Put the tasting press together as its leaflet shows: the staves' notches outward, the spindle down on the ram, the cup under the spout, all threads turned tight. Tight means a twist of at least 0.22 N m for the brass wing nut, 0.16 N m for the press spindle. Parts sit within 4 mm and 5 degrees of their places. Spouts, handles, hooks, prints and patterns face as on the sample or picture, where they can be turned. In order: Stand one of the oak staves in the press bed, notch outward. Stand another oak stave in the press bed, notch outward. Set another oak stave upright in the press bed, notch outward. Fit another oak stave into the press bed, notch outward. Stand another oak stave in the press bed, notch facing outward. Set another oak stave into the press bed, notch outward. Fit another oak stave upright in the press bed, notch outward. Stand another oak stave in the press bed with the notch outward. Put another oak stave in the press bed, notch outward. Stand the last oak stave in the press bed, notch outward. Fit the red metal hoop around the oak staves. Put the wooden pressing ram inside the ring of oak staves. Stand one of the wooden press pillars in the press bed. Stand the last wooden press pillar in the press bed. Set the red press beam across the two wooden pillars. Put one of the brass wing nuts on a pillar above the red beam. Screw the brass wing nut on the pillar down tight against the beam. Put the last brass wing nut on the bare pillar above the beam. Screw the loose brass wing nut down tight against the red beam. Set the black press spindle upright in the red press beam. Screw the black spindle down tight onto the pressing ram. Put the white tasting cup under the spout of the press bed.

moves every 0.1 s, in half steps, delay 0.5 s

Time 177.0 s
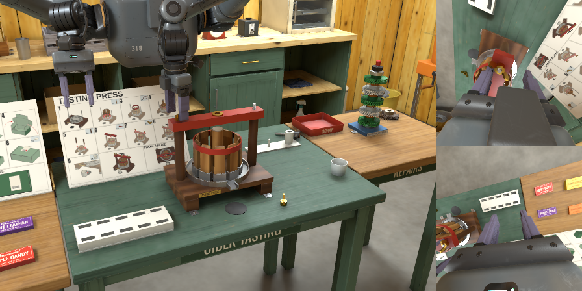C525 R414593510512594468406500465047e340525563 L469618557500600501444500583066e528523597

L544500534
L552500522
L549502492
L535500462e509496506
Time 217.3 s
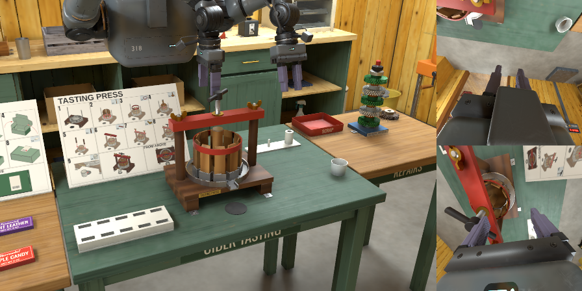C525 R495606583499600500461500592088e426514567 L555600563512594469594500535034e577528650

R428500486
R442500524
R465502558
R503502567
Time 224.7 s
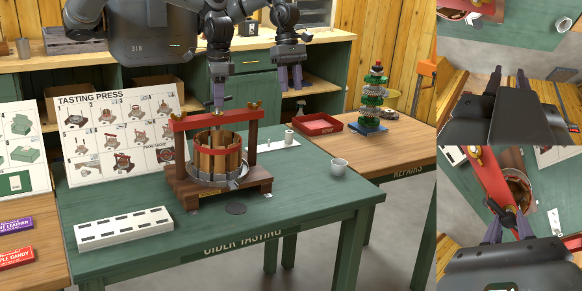C525 R500611565500600500491500600033e428519565 L555600563512594468594500535034e577528651

R500500500500502500513
hold
hold
hold
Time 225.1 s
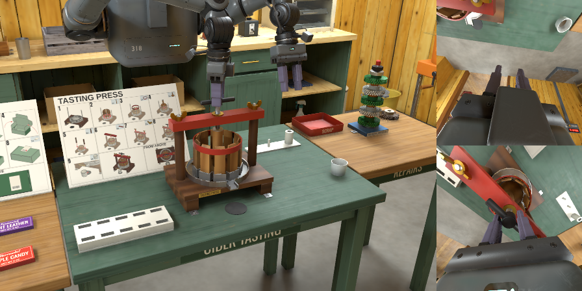C525 R500611565500600500519500598035e428522563 L555600563512594468594500535034e577528651

hold
hold
R500476502 L516518509501494504540
R496452499500498500500 L537538519504486507540
R481448488498484498500 L555558530506480509540
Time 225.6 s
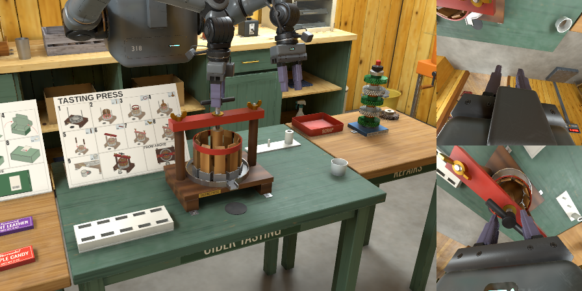C525 R500611565500600500519500598048e428522563 L555600563512594468594500535034e577528651

R460456474496468499500e453458501 L566570535508476511540
R432466457492452500500e427454493 L569578539511474512540
R411472445490438500500e405458487 L571580538510472510528
R399476437490432500500e396462489 L572582540510472510500
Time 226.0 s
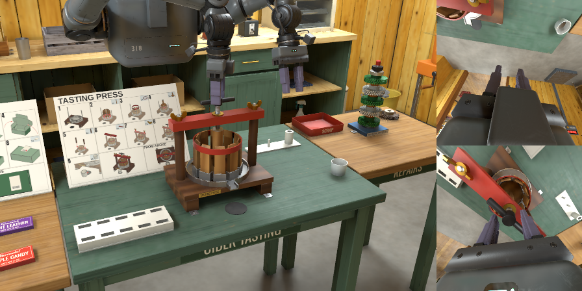C525 R500606565500600500519500598048e427519564 L559604565511595470592502540034e579531652

R397480435488430502500 L572584540510472510500
R396484433486430503500 L571582538510472508500
R396488433485430505500 L571584538511470506500
R396490433485430507500e402482512 L567588537511470506500e506542491
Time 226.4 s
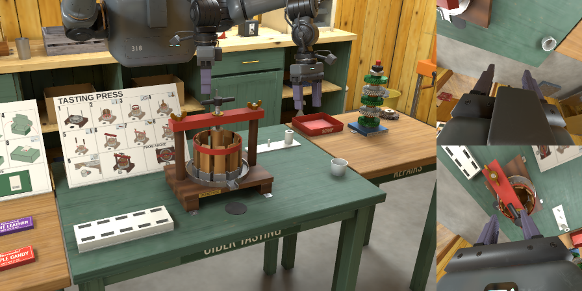C525 R489598558501600495491505599048e418512564 L572618572508597478584506555069e582538657

R396490433486430509500e404486518 L565588536511472506500e505548485
R396494433484430510500 L557588531511472506500
R397498435484430511500e401522504 L548584525509474504500
R396500433484432513500e397544495 L532568518507480503500e497536476
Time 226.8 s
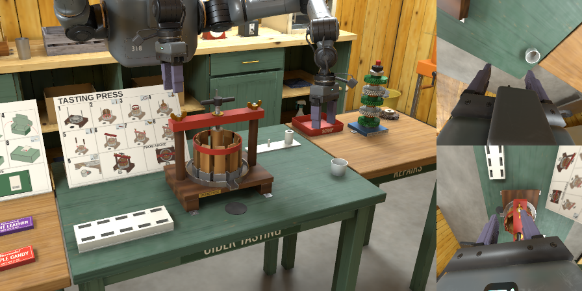C525 R466594544505599487442513580048e394505562 L588636580504599487569506572076e584546660

R396504433482432514500e400548500 L517550513507486503500e498532480
R401514437480434514500e407554503 L507526505
R409522443483438516500e417554505 L502508500
R432530459487450515500e444542505
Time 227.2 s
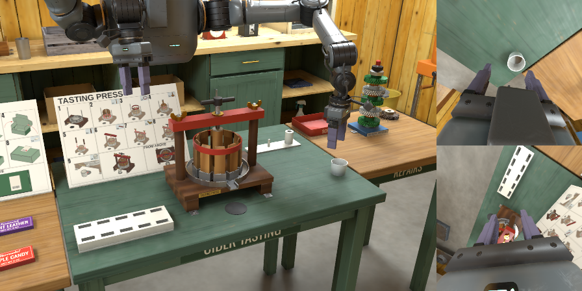C525 R444593530508597479409516538048e372503565 L601656588501600497552502586076e585555656

R462530475490466510500e467536499
R483522489495482505500
hold
R502500500498500500500
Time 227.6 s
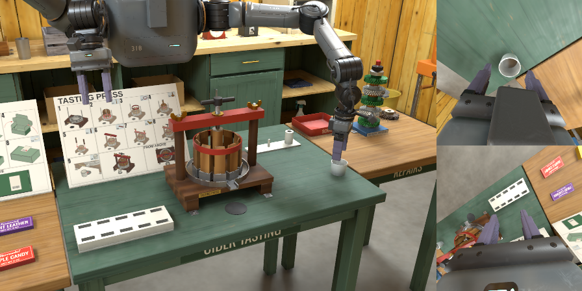C525 R421595516511595471401508487048e349514565 L604665590500600501544500590076e584561651

hold
hold
L504518501
L508538500
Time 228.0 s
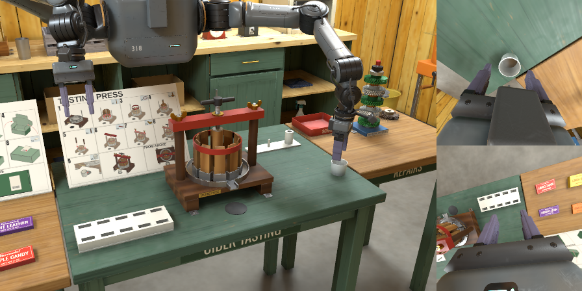C525 R413600511512594469406500465048e340522565 L605665590500600501544500590076e584561652

L506550501
L502552500
L500544500
L500530500
